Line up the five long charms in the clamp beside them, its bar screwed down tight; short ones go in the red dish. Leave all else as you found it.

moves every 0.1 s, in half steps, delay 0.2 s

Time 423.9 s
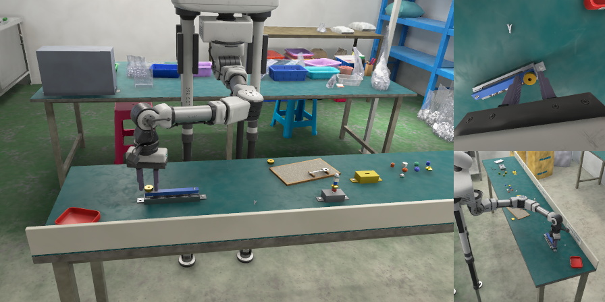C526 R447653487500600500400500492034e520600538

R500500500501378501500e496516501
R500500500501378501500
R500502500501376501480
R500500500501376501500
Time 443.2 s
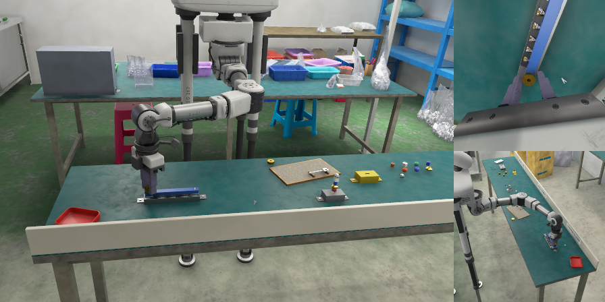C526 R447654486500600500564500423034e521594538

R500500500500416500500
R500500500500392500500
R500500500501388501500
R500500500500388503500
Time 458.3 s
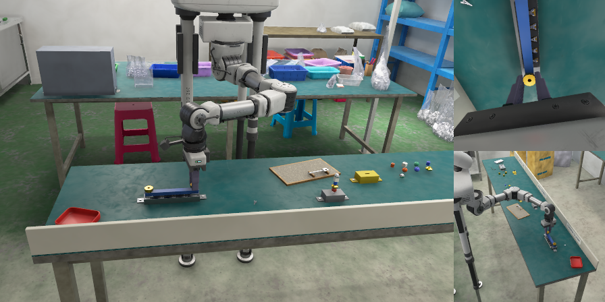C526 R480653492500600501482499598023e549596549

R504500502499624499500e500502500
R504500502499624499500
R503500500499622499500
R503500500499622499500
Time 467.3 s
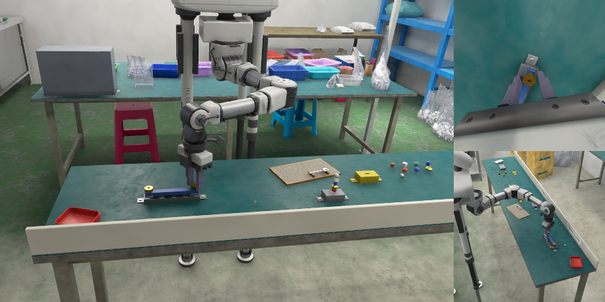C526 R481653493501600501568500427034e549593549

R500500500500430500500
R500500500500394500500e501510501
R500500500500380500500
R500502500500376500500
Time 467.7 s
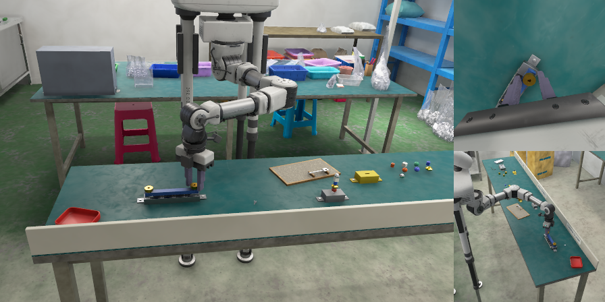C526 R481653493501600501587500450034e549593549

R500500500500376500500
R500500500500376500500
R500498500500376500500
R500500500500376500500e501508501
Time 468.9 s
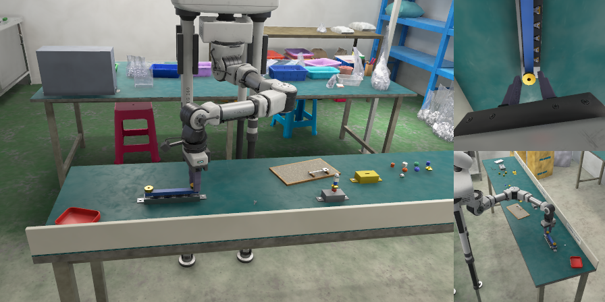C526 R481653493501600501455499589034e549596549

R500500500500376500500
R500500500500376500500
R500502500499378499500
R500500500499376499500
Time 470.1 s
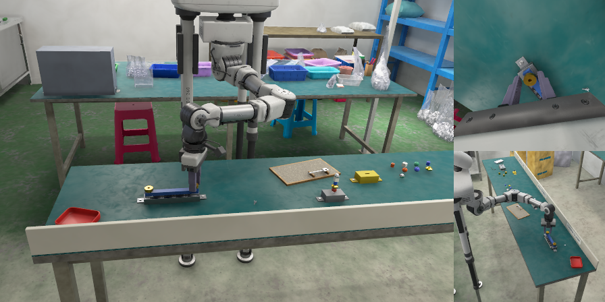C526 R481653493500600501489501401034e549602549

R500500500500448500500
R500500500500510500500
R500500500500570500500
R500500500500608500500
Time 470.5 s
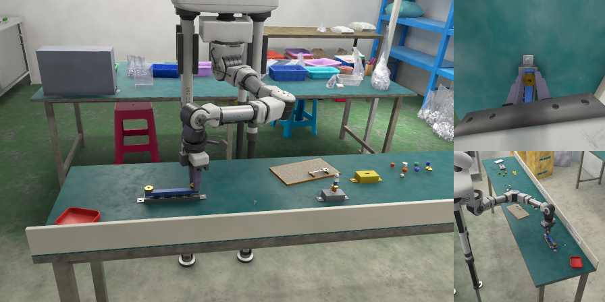C526 R481653492500600501541501409023e548603549

R499500501500622500500e499496499
R499500501500624500500
R499500501500624500500
R500500503501624499500
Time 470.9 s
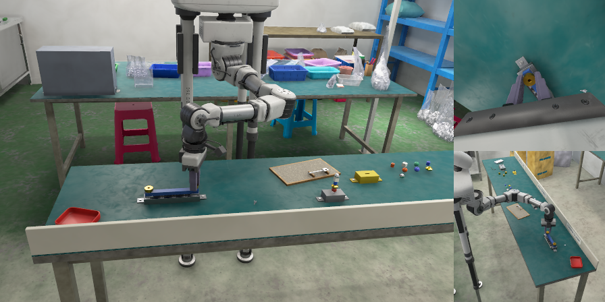C526 R481653492501600501471501404023e549601549

R500500503501624499500
R500500503501624499500
R501500504501622499500
R501500504501622499500
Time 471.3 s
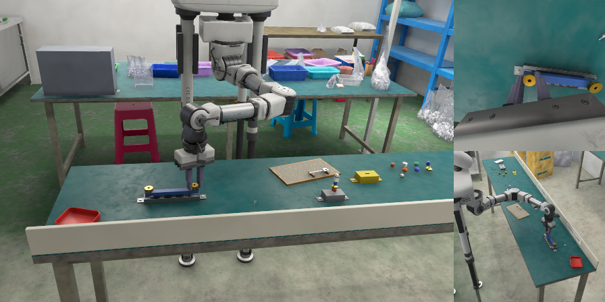C526 R481653492500600501409501459023e549599549

R501500504501624499500e499498499
R501500504501624499500
R501500504501624499500
R503500503501624499500
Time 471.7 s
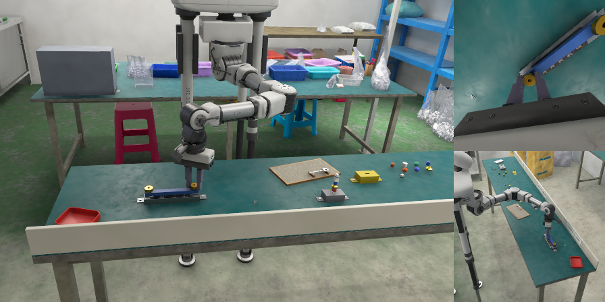C526 R480653492500600501409500541023e549597549

R503500503501624499500
R503500503499624499500
R504500502499624499500
R504500502499622499500e500500500
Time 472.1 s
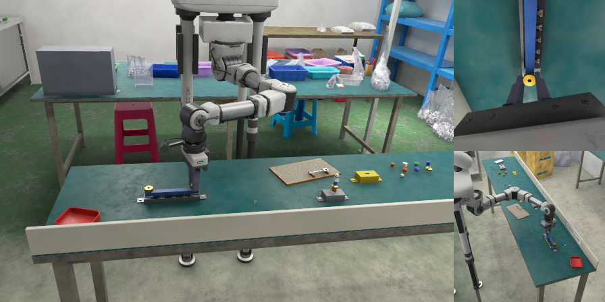C526 R480654492500600501471499596023e549596549

R504500502500622500500
R504500502500622500500
R503500500500624500500
R504500499500624500500
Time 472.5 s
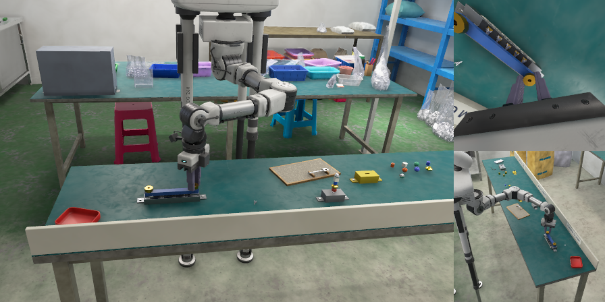C526 R480654493500600501553499585023e549595549

R504500499500624500500
R504500499500622500500
R501500499500622500500e500500500
R501500499500624500500
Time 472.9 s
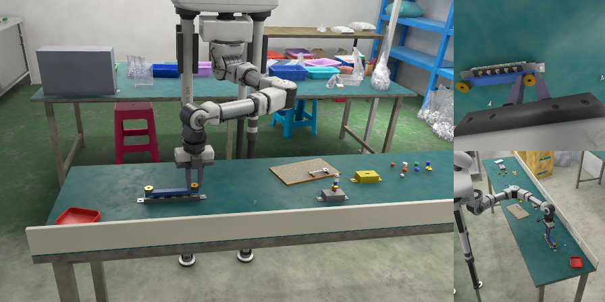C526 R480654493500600501599499515023e549593549

R501500499500624500500
R501500499500598500500
R501500499500552500500
hold
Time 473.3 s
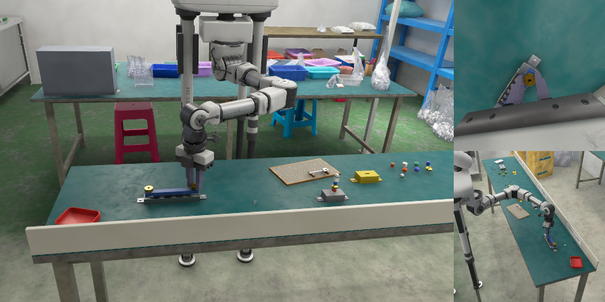C526 R481654493501600501577500436023e549593549

hold
R500500500500500500500
R500500500500500500511
hold
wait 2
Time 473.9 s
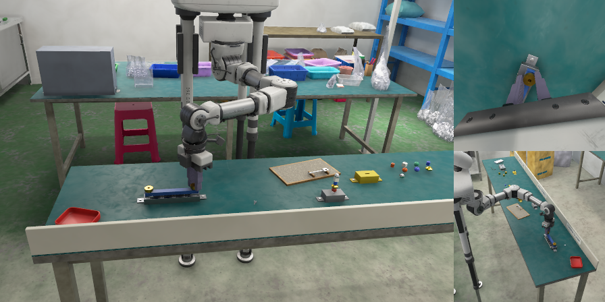C526 R481654493501600501568500427023e549593549

hold
hold
R500500500500492500500
R500500500500454500500
R500500500500410500500e501510501
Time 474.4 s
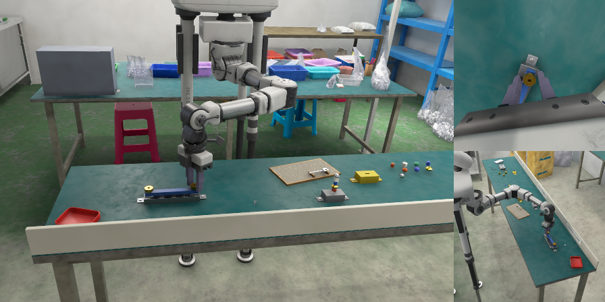C526 R481654493501600501568500427034e549593549

R500500500500382500500
R500500500500376500500
R500500500500376500500
R500500500500376500500
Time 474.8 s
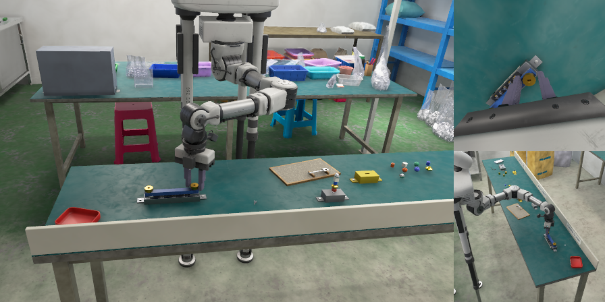C526 R481654493501600501595500470034e549594549

R500500500500376500500
R500500500500378500500
R500500500500378500500e501508501
R500500500500376500500
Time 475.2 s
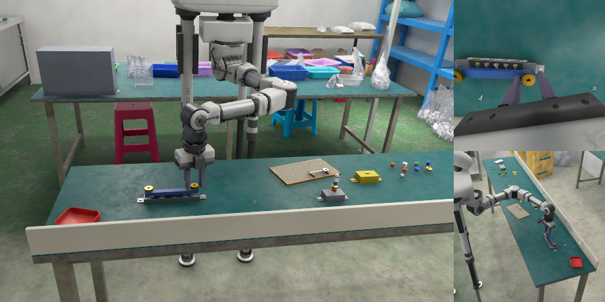C526 R481654493501600501585499552034e549594549

R500500500500376500500
R500500500499376499500
R500500500499378499500e501508501
R500500500500378500500
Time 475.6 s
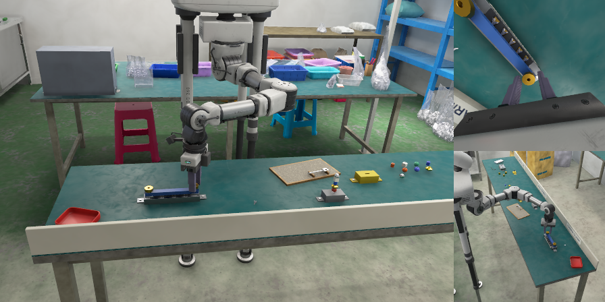C526 R481654493500600501517499599034e549595549

R500500500499376501500
R500500500500376500500
R500500500500376500500e497514500
R500500500500378500500
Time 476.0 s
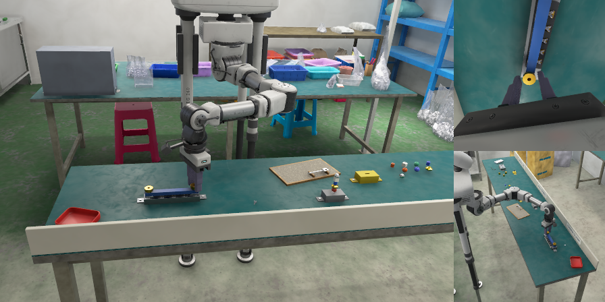C526 R481654493500600501437499578034e549596549

R500500500500376500500
R500500500500376500500
R500500500499376499500
R500500500499378499500
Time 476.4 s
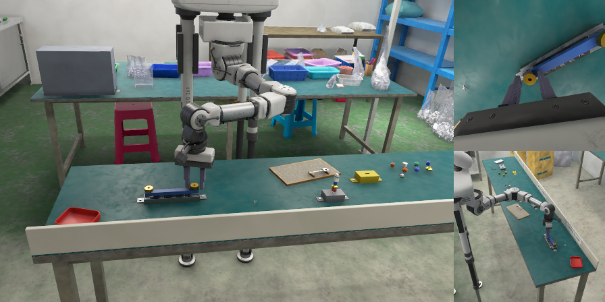C526 R481654493500600501400500504034e549598549

R500500500500378500500
R500500500500378500500e499516501
R500500500500376500500
R499500501500376500481
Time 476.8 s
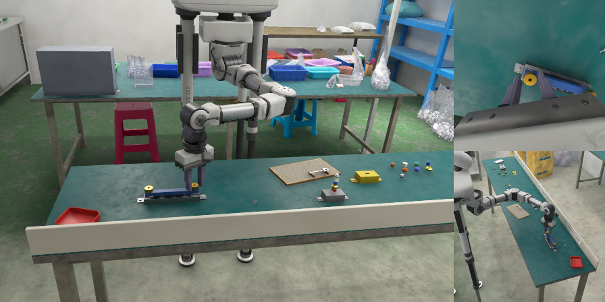C526 R481654493501600501431501427034e549599549

R500500500500376500500
R500500500500384500500
R500500500500424500500
R499500501500476500500
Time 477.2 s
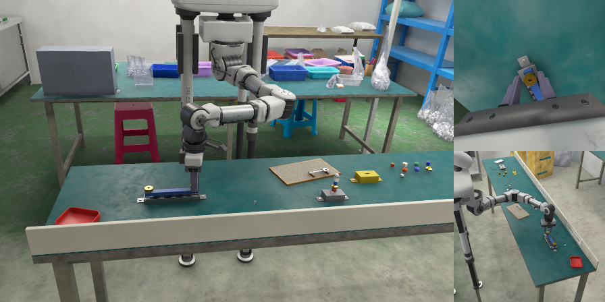C526 R481654493500600501510501400034e549602549

R500500500500542500500
R500500500500592500500e499498499
R500500500500618500500
R499500501500622500500
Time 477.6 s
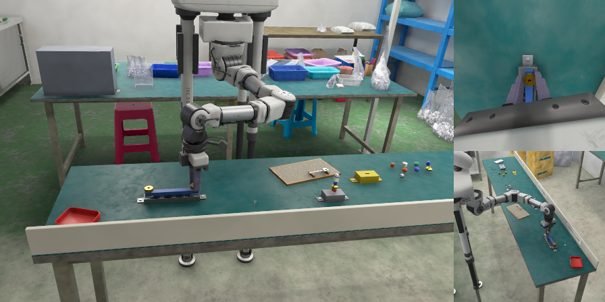C526 R481654492500600501532501405024e549602549

R499500501500624500500
R500500503500624500500
R500500503500624500500
R500500503500624500500
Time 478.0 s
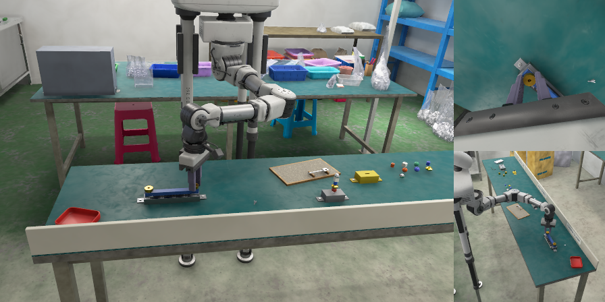C526 R481654492500600501452501412024e549601549

R500500503500624500500
R501500504500624500500e499498499
R501500504500624500500
R501500504501624499500
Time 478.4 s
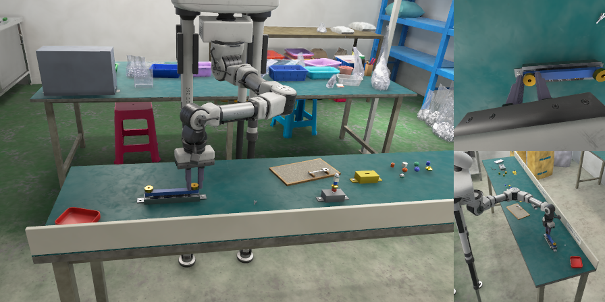C526 R481654492500600501402500479024e549598549

R501500504501624499500
R504500504501624499500
R504500504501622499500
R504500504501622499500
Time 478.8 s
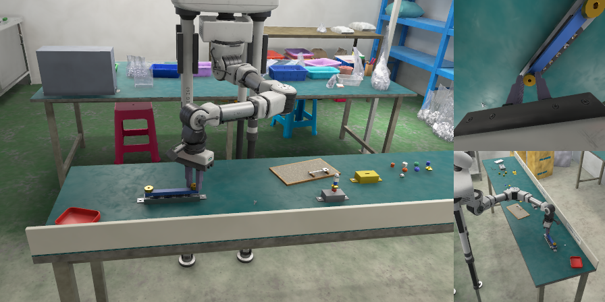C526 R480654492500600501420500560024e549597549

R505500503501624499500e500500500
R504500502500624500500
R504500502499624499500
R504500502499622499500
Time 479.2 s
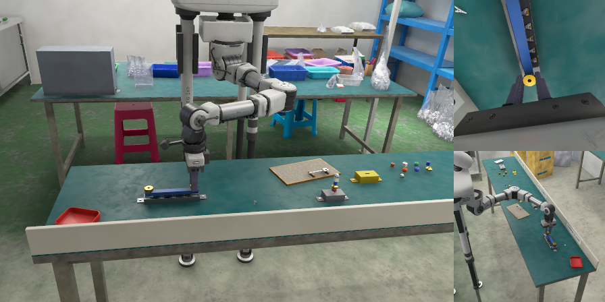C526 R480654492500600501492499600024e549595549

R506500500499622499500
R504500499499624499500
R504500499499624499500e499500499
R504500499499624499500
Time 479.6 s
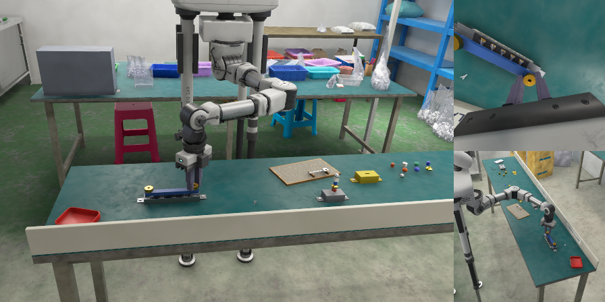C526 R480654493500600501570499572024e549594549

R503500497499622499500
R503500497500622500500
R501500499500624500500
R501500499500616500500
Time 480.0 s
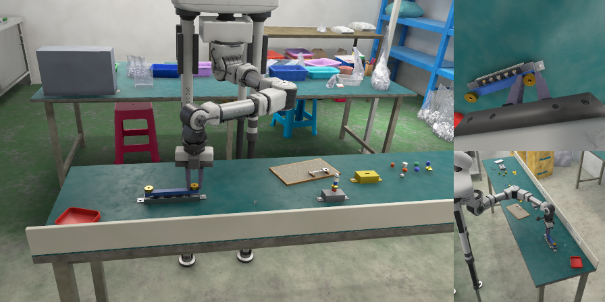C526 R481654493500600501600500494024e549594549

R501500499500576500500
R500500500500532500500
hold
hold
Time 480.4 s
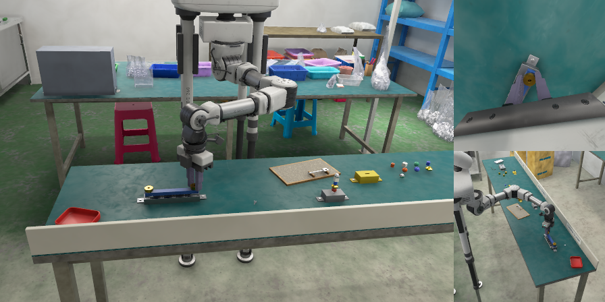C526 R481654493501600501570500429024e549592549

R499500499500500500510
hold
hold
hold
R500500500
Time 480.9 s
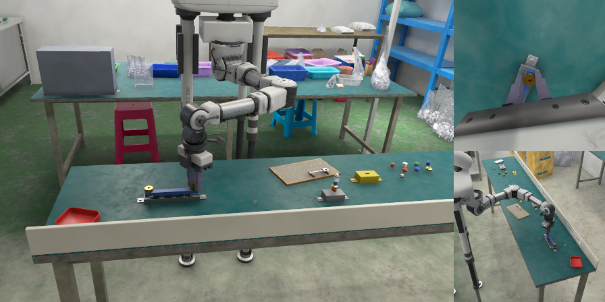C526 R481654493501600501568501427028e549592549

hold
R501500501500492500500
R500500500500452500500
R500500500500408500500e501510501
R500500500500384500500
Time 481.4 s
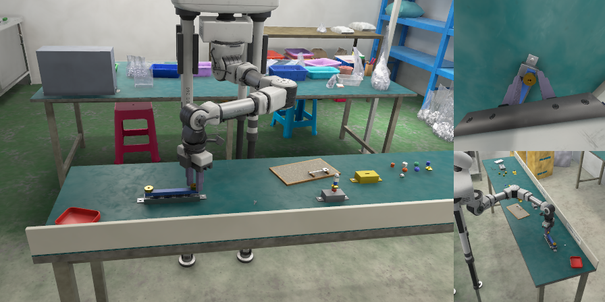C526 R481654493501600501571500430034e549592549

R500500500500378500500
R500500500499376499500
R500500500499376499500
R500500500500378500500
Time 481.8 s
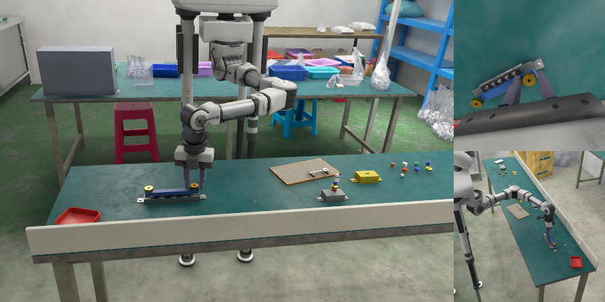C526 R481654493500600501600500501034e549594549

R500500500499378501500e500508500
R500500500500376500500
R500500500500376500500
R500500500500376500500
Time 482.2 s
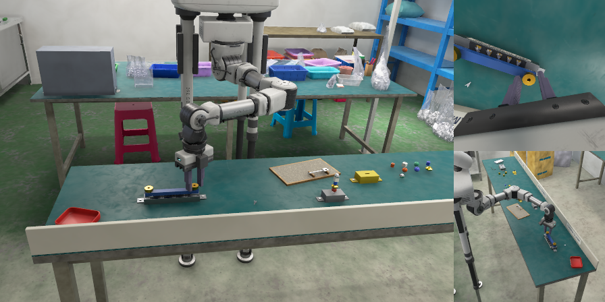C526 R481654493501600501565499576034e549594549

R500500500499376501500e501510501
R500500500499376501500
R500500500500376500500
R500500500500378500500
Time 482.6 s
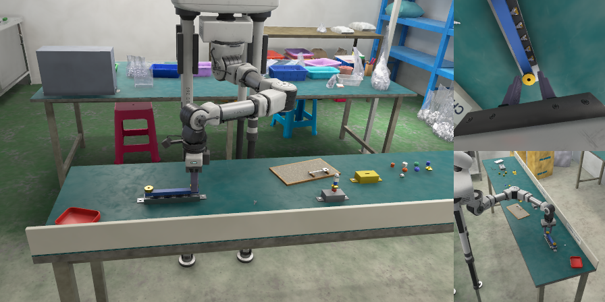C526 R481654492500600501485499599034e549595549

R500500500500378500500
R500500500500376500500e501510501
R500500500500376500500
R500500500500376500500
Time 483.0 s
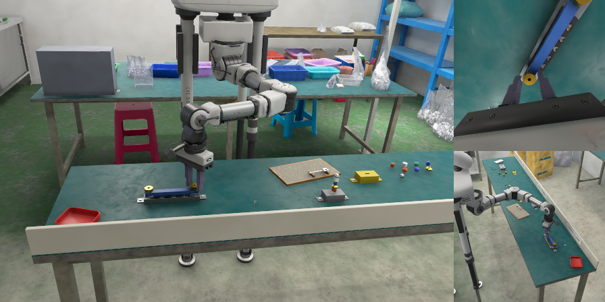C526 R481654493500600501416500554034e549596549

R500500500500376500500e497512500
R500500500500376500500
R500502500500378500500
R500500500500378500500
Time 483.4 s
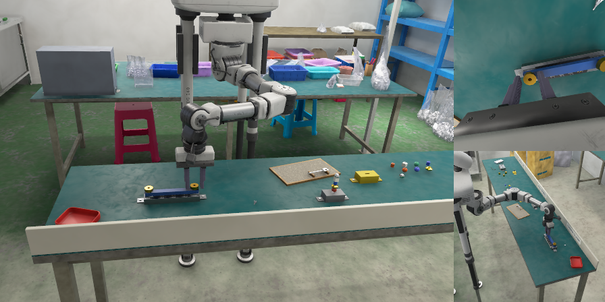C526 R481654493500600501404500472034e549598549

R500500500500378500500
R500500500500376500500
R500500500500376500481e499516501
R500500500500376500500
